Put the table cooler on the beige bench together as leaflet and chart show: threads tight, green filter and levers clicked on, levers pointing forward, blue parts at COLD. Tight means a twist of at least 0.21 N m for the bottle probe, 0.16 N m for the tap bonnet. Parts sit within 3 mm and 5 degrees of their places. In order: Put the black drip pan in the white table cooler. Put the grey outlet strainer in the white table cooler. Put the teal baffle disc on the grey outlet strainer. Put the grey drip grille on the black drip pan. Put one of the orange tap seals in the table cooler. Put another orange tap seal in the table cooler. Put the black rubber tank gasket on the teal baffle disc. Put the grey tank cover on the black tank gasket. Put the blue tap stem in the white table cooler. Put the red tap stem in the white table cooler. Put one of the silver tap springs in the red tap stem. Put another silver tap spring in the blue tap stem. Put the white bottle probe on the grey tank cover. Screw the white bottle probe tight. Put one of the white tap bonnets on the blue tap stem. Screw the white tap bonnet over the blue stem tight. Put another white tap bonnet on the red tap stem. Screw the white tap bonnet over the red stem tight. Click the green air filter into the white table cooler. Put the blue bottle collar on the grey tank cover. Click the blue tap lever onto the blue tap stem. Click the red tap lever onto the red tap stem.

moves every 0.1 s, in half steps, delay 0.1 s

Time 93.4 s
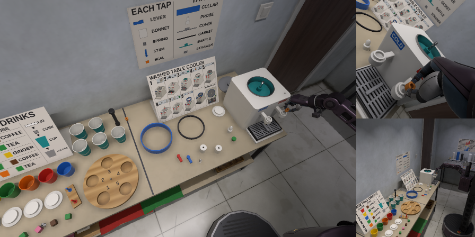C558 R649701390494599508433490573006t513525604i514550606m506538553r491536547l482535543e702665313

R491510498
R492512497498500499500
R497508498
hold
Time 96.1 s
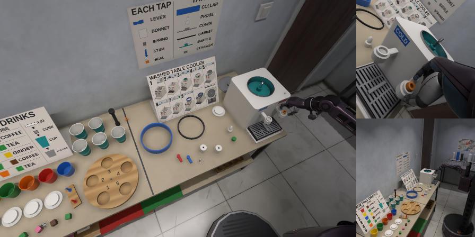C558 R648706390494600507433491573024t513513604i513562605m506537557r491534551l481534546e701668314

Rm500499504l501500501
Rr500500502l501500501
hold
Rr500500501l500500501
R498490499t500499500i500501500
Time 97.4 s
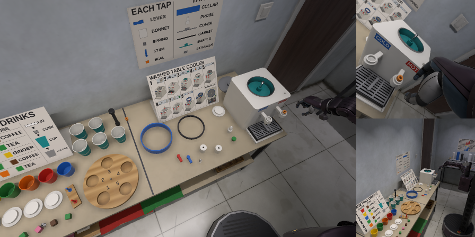C558 R657688378497599510468490594019t512517604i512562605m506536563r491534555l482533549e711656304

R514474478
R503492492498506499500
hold
hold
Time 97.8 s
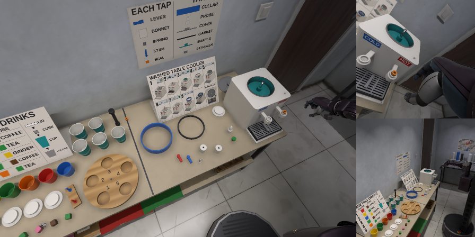C558 R660683375498599510481490598019t512517604i512562605m506536563r491534555l482533549e713653301

R498498499
B503504504
B507511512
B512518521
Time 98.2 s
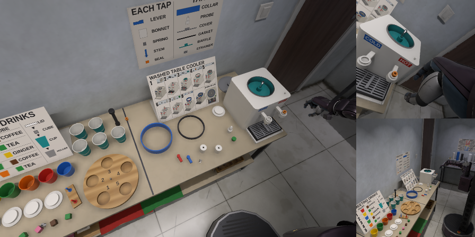C558 R658683375498599510480490598019t512517604i512562605m506536563r491534555l482533549e712653302

B516525530
B520533538
B524539544
B527544550
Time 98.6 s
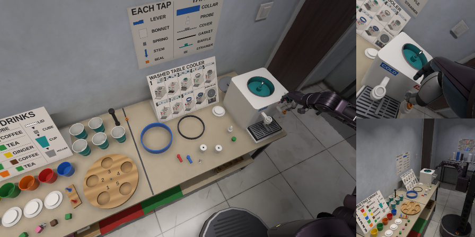C558 R629683383497600510470490595019t512517604i512562605m506536563r491534555l482533549e693653314

B529550556
B531554560
B533556564
B534558566
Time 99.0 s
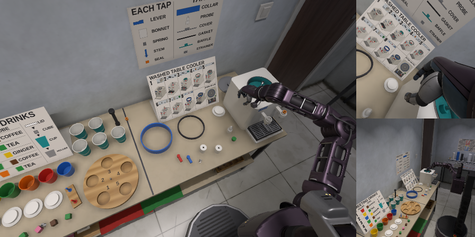C558 R576683390496600509454490588019t512517604i512562605m506536563r491534555l482533549e654653332

B535559567
B535559567
B534557565
B533556562
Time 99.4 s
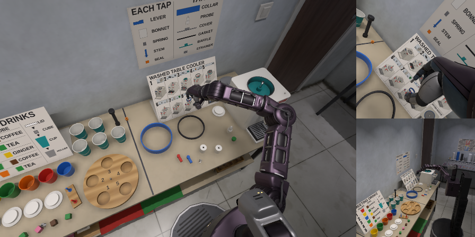C558 R514684387494600508437490577019t512517604i512562605m506536563r491534555l482533549e602653346

B531553559
B528548554
B525542548
B522536541
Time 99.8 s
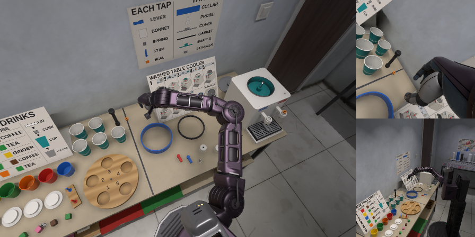C558 R462684373493600507425490565019t512517604i512562605m506536563r491534555l482533549e555653349

B518530534
B515523527
B511516519
B506508510
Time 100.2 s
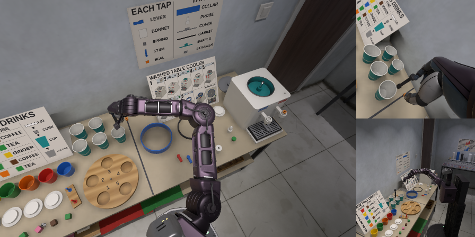C558 R435683362492600506419490557019t512517604i512562605m506536563r491534555l482533549e527653346

hold
hold
hold
hold
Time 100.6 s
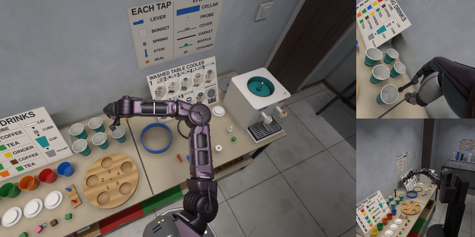C558 R433683361492600506418490556019t512517604i512562605m506536563r491534555l482533549e523653346

hold
hold
hold
R495524539500512500500
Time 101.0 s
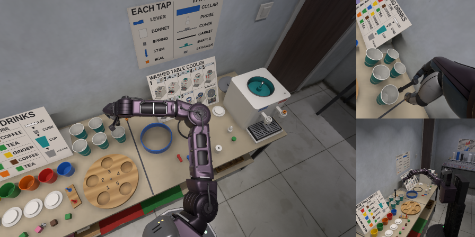C558 R433683361492600506418490556019t512517604i512562605m506536563r491534555l482533549e522653346

R492550580500524500500
R488566601500530500500
R488568604502532501500
R488568601502532501500
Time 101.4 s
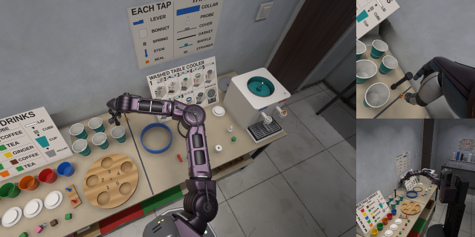C558 R431693377493600506428491569019t512517604i512562605m506536563r491534555l482533549e519657346

R489570600502532501500
R490576593503532500500e441532495
R491584584504532501500
R494596561504530501500
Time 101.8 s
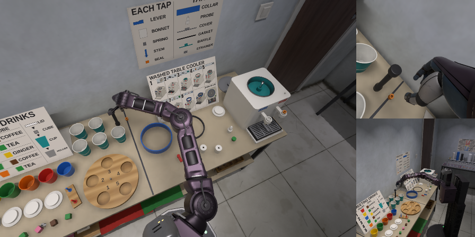C558 R429709397495600507445491583019t512517604i512562605m506536563r491534555l482533549e508664347

R496608535503526502500
R499602514502518501500
R500584503502510501500
R501546498
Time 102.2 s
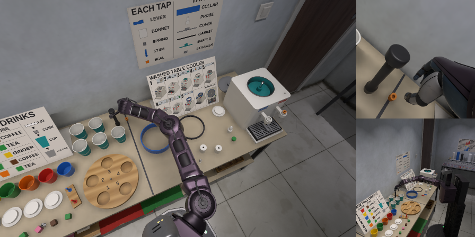C558 R429729404496600509458490590019t512517604i512562605m506536563r491534555l482533549e499674345

R500516497
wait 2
R500498497
hold
R499510494
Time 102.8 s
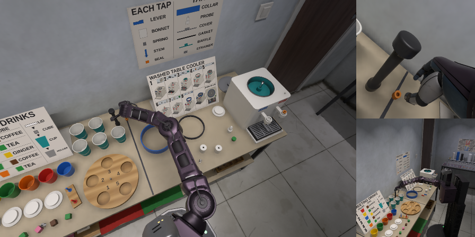C558 R428733404496599509459490591019t512517604i512562605m506536563r491534555l482533549e497678345

R499532492e491512498
R499550492500502500500e486518495
R501556496
R502546497
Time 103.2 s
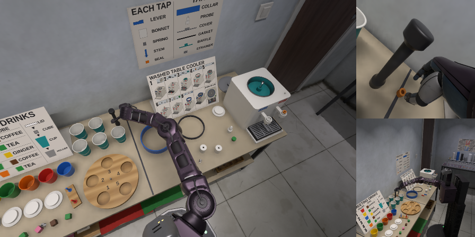C558 R428739403496599509460490591019t512517604i512562605m506536563r491534555l482533549e496680344

R502532497
R500518497
hold
hold
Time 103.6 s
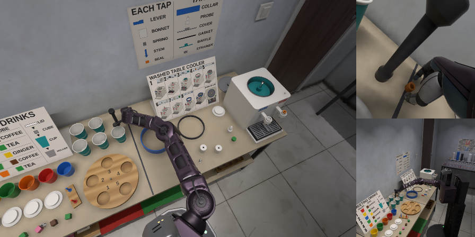C558 R428747403496599509460490591019t512517604i512562605m506536563r491534555l482533549e494684343

hold
hold
hold
R501496498
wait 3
Rt500504500i500495500l501499501
hold
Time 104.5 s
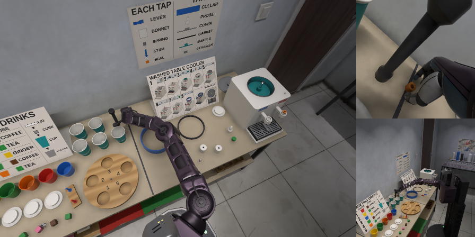C558 R428747403496599509460490591019t512517604i512562605m506536563r491534555l482533549e494684343

Rt500504500i500494500
Rt500503500i500494500
Rt500503501i500494500
Rt500503500i501494500
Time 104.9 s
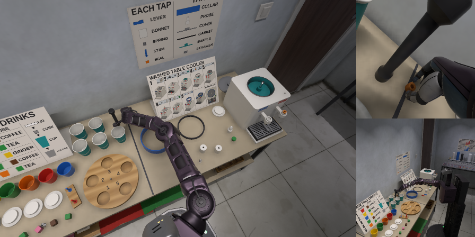C558 R428747403496599509460490591012t513521604i513555606m506536563r491534556l482533550e494684343

Rt500504500i501494500
Rt500505500i501494500
Rt500503499i500496498
Rt501508498i501492497m500500498r500500498l500500498
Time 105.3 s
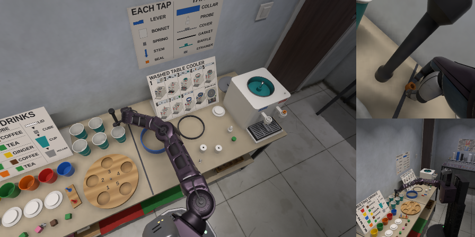C558 R428747403496599509460490591007t513524605i513550606m506536563r491534556l482533550e494684343

Rt501510497i502491496m500500497
Rt501511497i502491497r500500497l501500498
Rm500500497l501500498
Ri501491497m500500497r500500498
